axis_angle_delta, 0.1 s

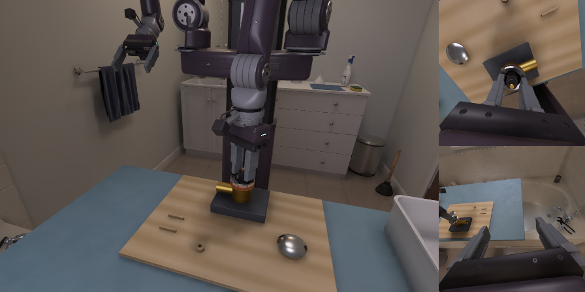R 255 -309 1164, 81 10 -58, 14 -99 2, 94. L 422 88 961, 1 0 -100, -55 -83 0, 31. Base. Camera 882 170 1240, -87 -27 -42, -30 95 1

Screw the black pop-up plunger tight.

right position: 0.0 0.0 0.0; rotation: -0.81 -0.58 -0.04 0.1
left position: 0.0 0.1 0.0; rotation: 0.01 0.01 1.00 6.0; gripper: 1.3
base: 0.0 0.0 0.0
